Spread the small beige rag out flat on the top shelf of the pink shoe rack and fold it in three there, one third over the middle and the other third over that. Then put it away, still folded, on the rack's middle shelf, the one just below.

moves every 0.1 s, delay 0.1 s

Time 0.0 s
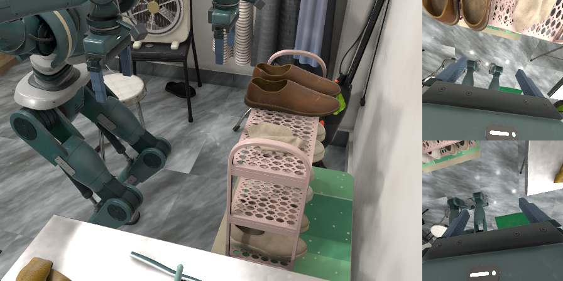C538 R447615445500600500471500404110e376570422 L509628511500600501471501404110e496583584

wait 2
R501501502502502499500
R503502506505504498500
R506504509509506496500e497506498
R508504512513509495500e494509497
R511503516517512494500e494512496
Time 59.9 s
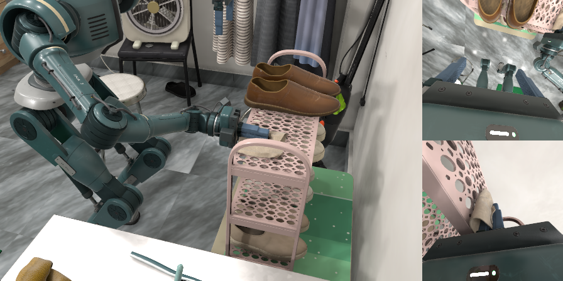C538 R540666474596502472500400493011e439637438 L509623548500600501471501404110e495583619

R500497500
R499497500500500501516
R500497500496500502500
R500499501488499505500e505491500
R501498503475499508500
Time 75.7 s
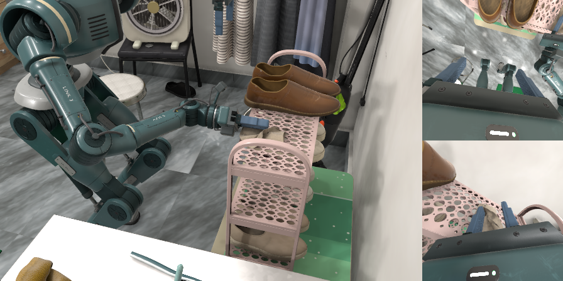C538 R539662477597503478484437424038e428652441 L510623547500600501471501404110e495583619

R499507500535501491500e491514510
R500508501533501492500e493512510
R501510501530501493503e493513511
R500511502527501494500e493513512
R500510502523501494508e494511511
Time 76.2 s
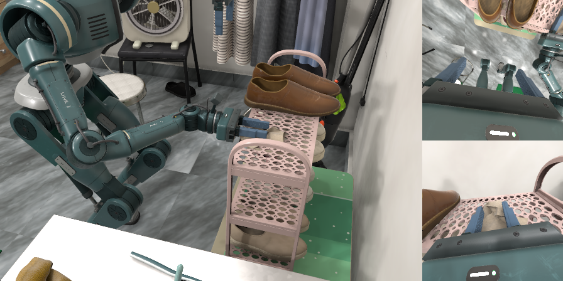C538 R539666477598502478478496403041e423660446 L510623547500600501471501404110e495583619

R500507503513500497500
R501504504503500500509
R501504505499500501500
R501504504498500501500
hold
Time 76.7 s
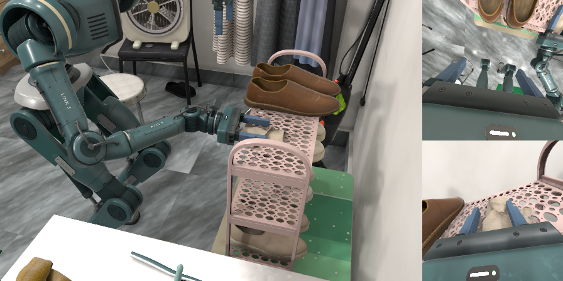C538 R540667479597502478478511403058e422663450 L510623548500600501471501404110e495583619

hold
hold
R500494501
R500485501
R500479500499500501500
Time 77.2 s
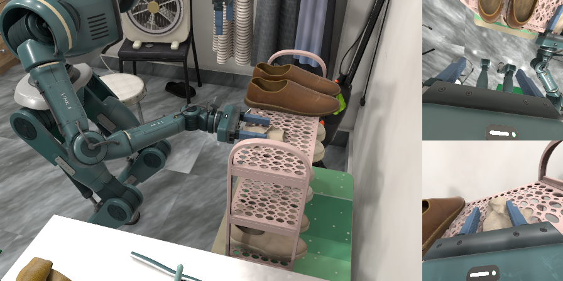C538 R540666479598502478478511403058e422663450 L510623547500600501471501404110e495583619

R499480500495500502497
R498485498486499505500
R496490497476499509493e506483483
R493493496466498513500e507477478
R491495494457496516497e507473476
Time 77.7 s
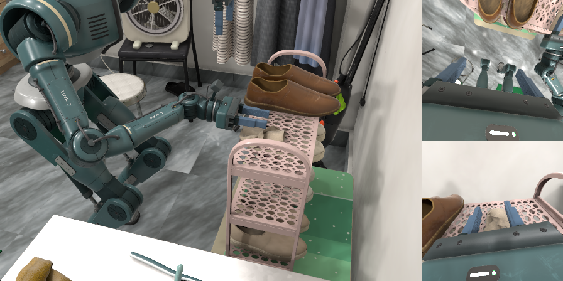C538 R538657478597507478480475405051e426655442 L510623547500600501471501404110e495583619

R490497493451494518500e506469476
R489499493449493519500e506467478
R489499494449492519500e506468481
R489499495451491518500e506469484
R490498496455491517500
